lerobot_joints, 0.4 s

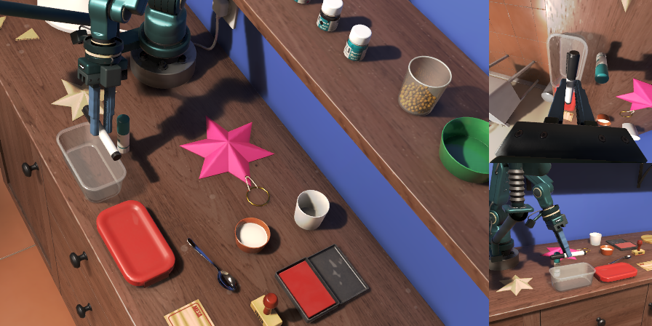R joints 48 9 116 11 33 -59, 199 -242 916, 34 -21 -92, -1 97 -23, 16. Camera 994 -581 1932, -46 42 -78, 53 84 13
{"j1.pos": 47.9, "j2.pos": 8.5, "j3.pos": 116.3, "j4.pos": 11.5, "j5.pos": 33.1, "j6.pos": -59.0, "grip.pos": 20}

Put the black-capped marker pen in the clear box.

{"j1.pos": 49.8, "j2.pos": 16.5, "j3.pos": 114.0, "j4.pos": 15.0, "j5.pos": 27.0, "j6.pos": -64.7, "grip.pos": 11}
